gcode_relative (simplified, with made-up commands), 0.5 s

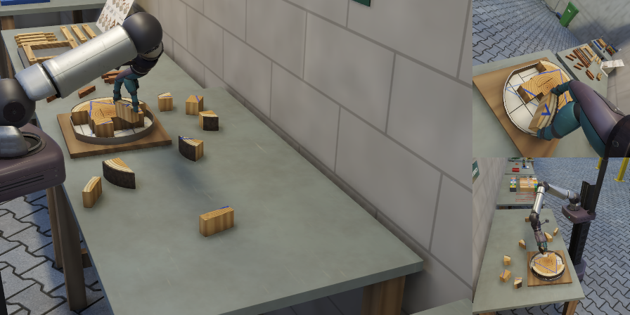R 539 331 132, -1 1 -100, -10 100 1, 82, tips 15 0 125, 23 98 127, 6 96 125, -10 42 56, -22 41 51. Base. Camera -403 -1414 892, 56 71 -44, 79 -62 1

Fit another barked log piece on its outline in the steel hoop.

G91 G1 X77.4 Y41.1 Z0.3 A0.1 B0.0 C-16.4 S67.2
